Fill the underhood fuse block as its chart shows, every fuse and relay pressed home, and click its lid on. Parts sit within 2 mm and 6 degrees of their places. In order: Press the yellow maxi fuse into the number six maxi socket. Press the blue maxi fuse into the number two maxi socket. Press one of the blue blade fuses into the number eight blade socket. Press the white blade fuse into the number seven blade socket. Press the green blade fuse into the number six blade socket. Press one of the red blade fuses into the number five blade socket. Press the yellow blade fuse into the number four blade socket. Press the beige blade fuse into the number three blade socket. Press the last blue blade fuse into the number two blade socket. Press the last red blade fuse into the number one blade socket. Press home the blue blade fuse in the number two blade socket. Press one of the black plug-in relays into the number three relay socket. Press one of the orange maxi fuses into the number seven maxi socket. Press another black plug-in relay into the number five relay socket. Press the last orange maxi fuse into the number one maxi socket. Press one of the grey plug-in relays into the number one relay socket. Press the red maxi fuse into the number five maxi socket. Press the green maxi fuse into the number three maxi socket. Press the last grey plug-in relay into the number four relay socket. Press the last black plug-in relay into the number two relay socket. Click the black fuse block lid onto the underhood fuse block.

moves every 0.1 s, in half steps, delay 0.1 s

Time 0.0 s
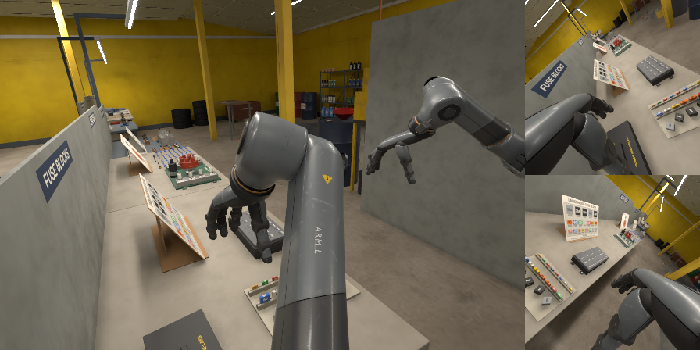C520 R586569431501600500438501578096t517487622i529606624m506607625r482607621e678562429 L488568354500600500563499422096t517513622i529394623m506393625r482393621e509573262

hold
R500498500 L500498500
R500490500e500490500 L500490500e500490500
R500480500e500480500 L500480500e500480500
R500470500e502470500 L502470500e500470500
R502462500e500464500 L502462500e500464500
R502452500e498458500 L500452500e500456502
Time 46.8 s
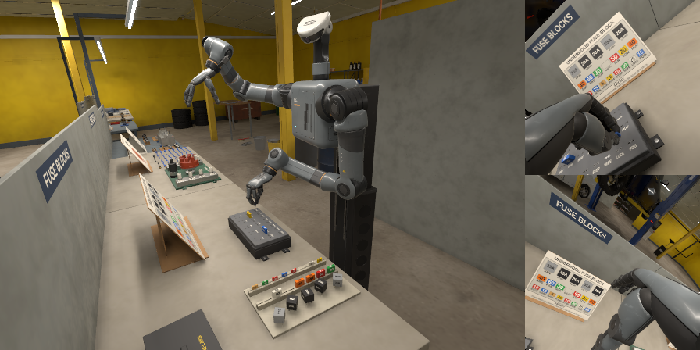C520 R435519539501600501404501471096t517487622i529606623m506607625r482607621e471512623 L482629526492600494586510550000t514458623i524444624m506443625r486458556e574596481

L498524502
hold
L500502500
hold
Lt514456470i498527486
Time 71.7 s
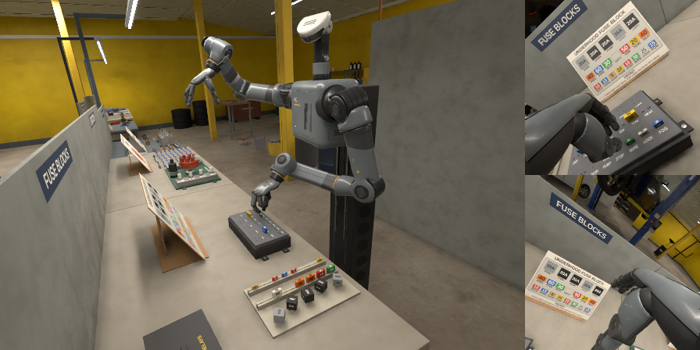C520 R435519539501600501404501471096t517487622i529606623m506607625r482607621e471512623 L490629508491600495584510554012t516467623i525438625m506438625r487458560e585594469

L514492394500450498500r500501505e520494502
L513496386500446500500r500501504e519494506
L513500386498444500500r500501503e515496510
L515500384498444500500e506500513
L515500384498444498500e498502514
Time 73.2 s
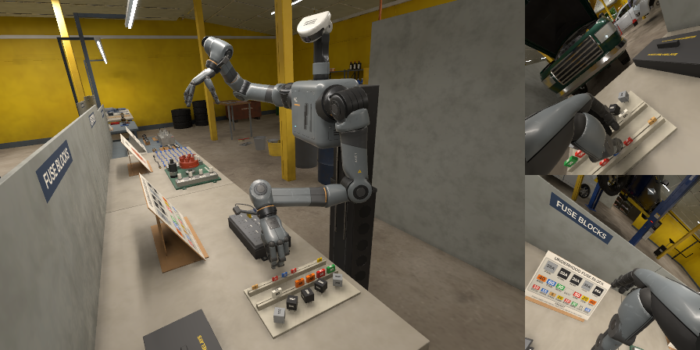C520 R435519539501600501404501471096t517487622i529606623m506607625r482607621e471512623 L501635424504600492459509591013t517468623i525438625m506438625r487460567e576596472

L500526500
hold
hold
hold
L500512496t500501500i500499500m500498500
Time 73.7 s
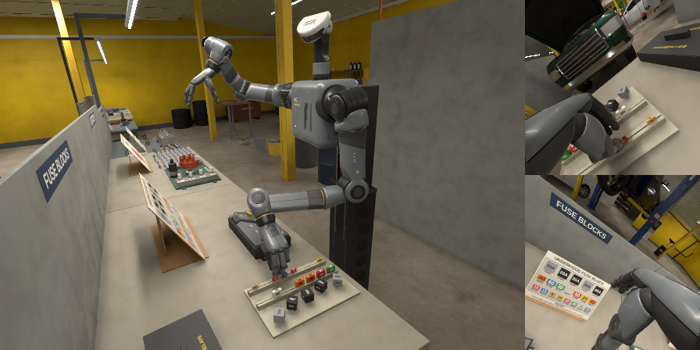C520 R435519539501600501404501471096t517487622i529606623m506607625r482607621e471512623 L501639423505599491454510588013t517468623i525438625m506438625r487460567e573596473

L498524496
L498526496i500499500m500499500
L500522500
hold
hold
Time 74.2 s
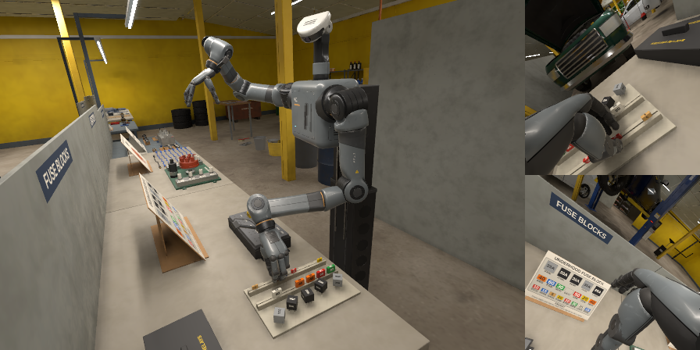C520 R435519539501600501404501471096t517487622i529606623m506607625r482607621e471512623 L501645423505599491454510588015t517469623i525437625m506437625r487460567e573596473

L500500500
hold
Lt500497500i500503500m500503500
L500502498t500495500i500505500m500505500
L502504498m500505500
Lt500496500i499505500m500505500
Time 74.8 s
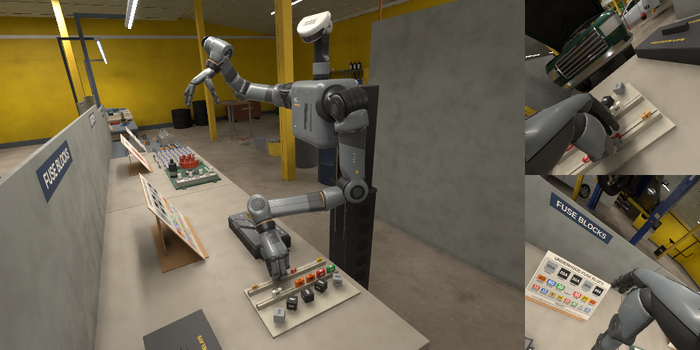C520 R435519539501600501404501471096t517487622i529606623m506607625r482607621e471512623 L501645423505599491454510588011t517467623i525439625m506439625r487460567e573596473

Lt500496500i499505500m500505500
Lt500496500i499505500m500505500
Lt500499500i500503500m500501500
Lt502481493i499509496m500508495r500500498
Lt505464481i499518491m500516490r500500497
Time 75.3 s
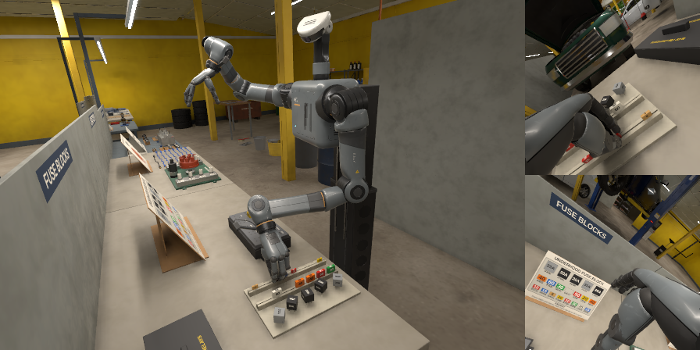C520 R435519539501600501404501471096t517487622i529606623m506607625r482607621e471512623 L501645423505599491454510588002t517464624i524445625m506445625r487460567e573596473

Lt508454469i498524486m500522485
L500498500t508456470r500500497
L500486500t509456470i498525486m500523485r500500497
L500470500500502500500t509457471i498526486
L500452502500508500500r500500497
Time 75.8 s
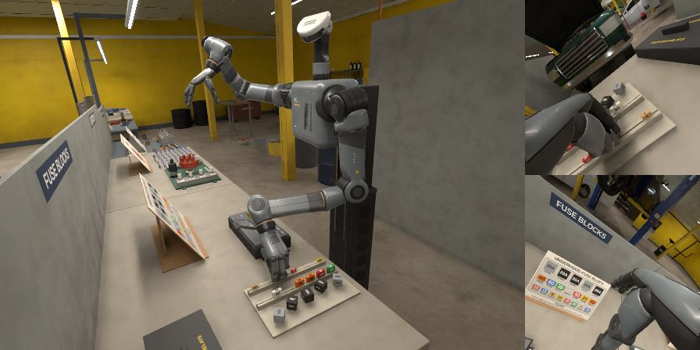C520 R435519539501600501404501471096t517487622i529606623m506607625r482607621e471512623 L501644423505599491454510588000t516460622i524445624m506446624r487460562e573596473

L501440508500516500500
L499430530500532500500e537494488
L497428559500546500500r500499497
L494448587500552500500
L492476606500554500500
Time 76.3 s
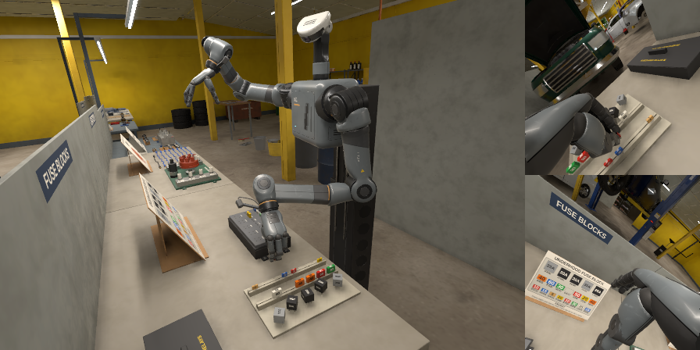C520 R435519539501600501404501471096t517487622i529606623m506607625r482607621e471512623 L500630427503600491471510595000t516460622i524445624m506446624r487460560e581595472

L491494612500554500500e550488496
L491500614500554500500r500499499e541488487
L491502614500556500500e533488486
L491502614500556500500e525490487
L489502614502554500500e513492486
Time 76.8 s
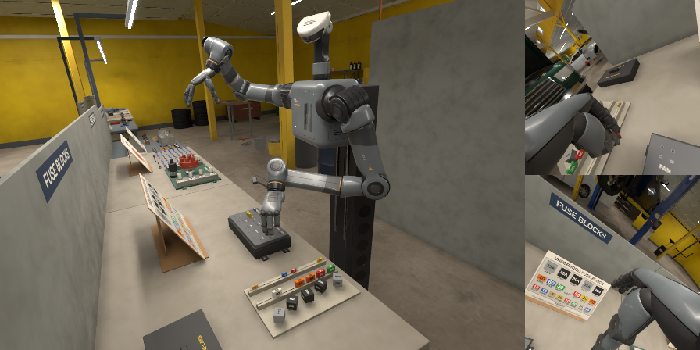C520 R435519539501600501404501471096t517487622i529606623m506607625r482607621e471512623 L498625459497599490525511596000t516460622i524445624m506446624r487458557e593592471

L489502616502554500500e504496485
L489502616502556500500e496498486
L489504614502556500500e490502487
L490510606500552500500e483504488
L491516596500548500500e481506488
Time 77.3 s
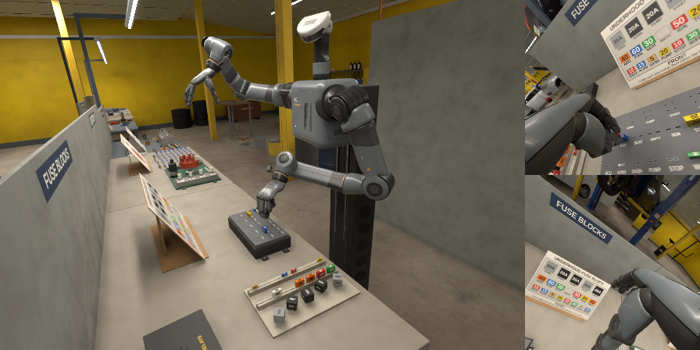C520 R435519539501600501404501471096t517487622i529606623m506607625r482607621e471512623 L495625490493599492569510571000t516460622i524445624m506446624r486458556e593591467

L492526569502538500500e484502486
L495536543502528500500e492500481
L498538520502516502500
L499530506502506502500
L498518500
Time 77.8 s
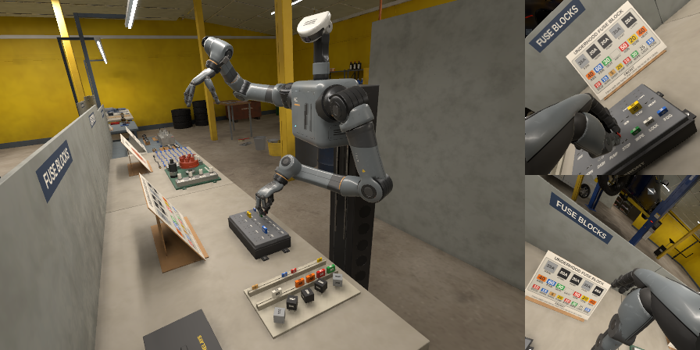C520 R435519539501600501404501471096t517487622i529606623m506607625r482607621e471512623 L493632506491599495588510547000t516460622i524445624m506446624r486458556e590592464

Lt510457471r500499500
hold
hold
hold
L498502500500502500500
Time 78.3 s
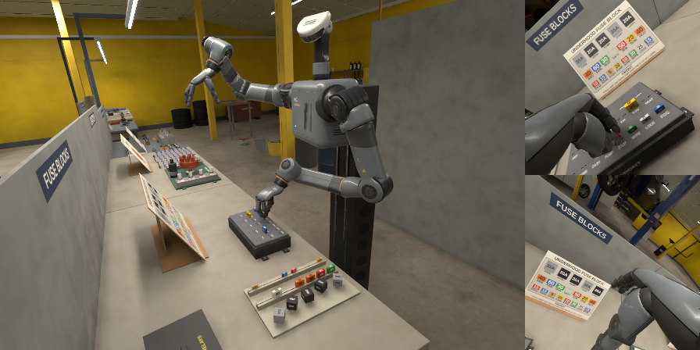C520 R435519539501600501404501471096t517487622i529606623m506607625r482607621e471512623 L493634506491599496588510546000t516460622i524445625m506446624r486457556e590591463

L498504500
L498508500
L500510500
L500510502
L500514500
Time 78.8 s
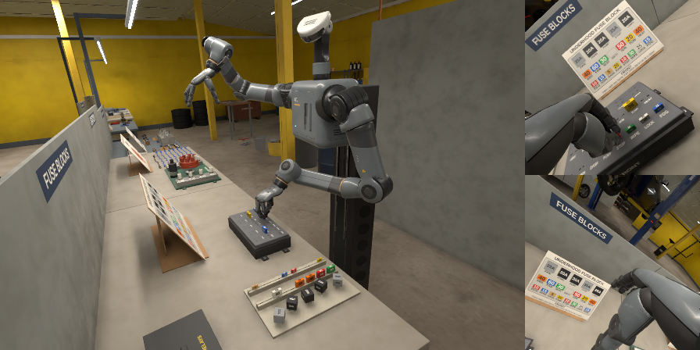C520 R435519539501600501404501471096t517487622i529606623m506607625r482607621e471512623 L493635506491599495588510546000t516460622i524445625m506446624r486457556e589592463

L500516500
L502520500
L500522500
L500524500
L500522500
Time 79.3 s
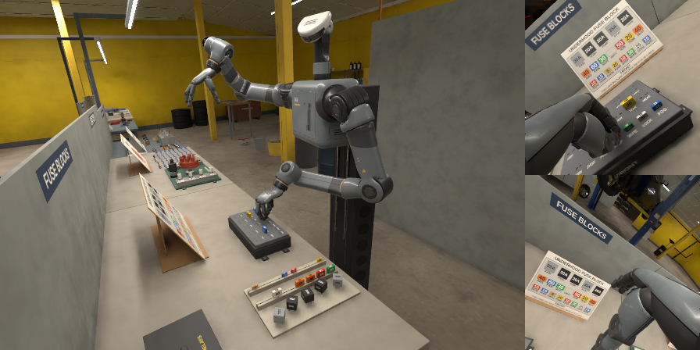C520 R436519539500600501404501471096t517487622i529606623m506607625r482607621e471512623 L493637506490599495588511545000t516460622i524445624m506446624r486457556e589592463

L500528500
L500532500
L498502500500500498500
hold
hold
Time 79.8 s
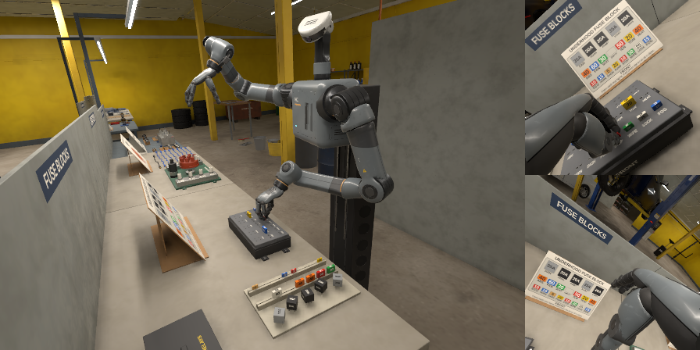C520 R436519539500600501404501471096t517487622i529606623m506607625r482607621e471512623 L493637506490599496588511545000t516459622i524445625m506445624r486457556e589592463

L500502500
hold
hold
L500502500500500498500t504473487i499515494m500514493
L500500500t500497499i500501499m500501499
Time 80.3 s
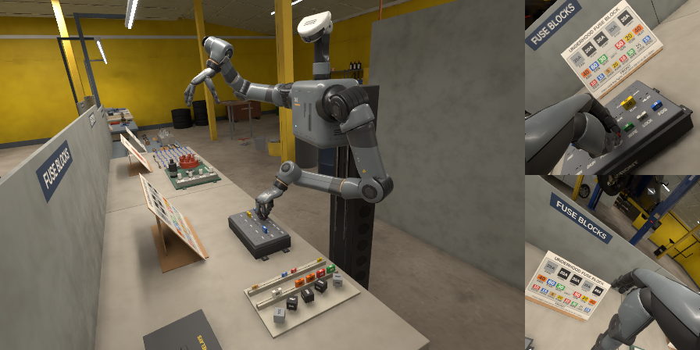C520 R436519539501600501404501471096t517487622i529606623m506607625r482607621e471512623 L493637506490599496588511545000t516460622i524445624m506446624r486457556e590592463

Lt500501500i500499500m500499500
L500498500t500501500i500499500m500499500
L500492500t500501500i500498500m500498500
L502482500t500501500i500498500m500498500
L504474498500498500500t501506500i501493500m500493500r500501503
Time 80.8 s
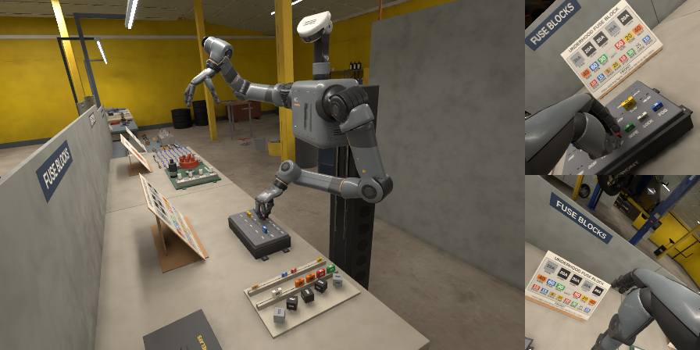C520 R435519539501600501404501471096t517487622i529606623m506607625r482607621e471512623 L493636506491600496589510545004t516463623i524443625m506443625r486457556e590592464

L507468491500494500500t501507500i501494500m500495500r500501505
L519468474500482500500m500496500r500501505
L533472456500468500500t500502501i500499500r500501505
L545482438500456500500r500501505e543484509
L554490427500450500500r500501504e547480509
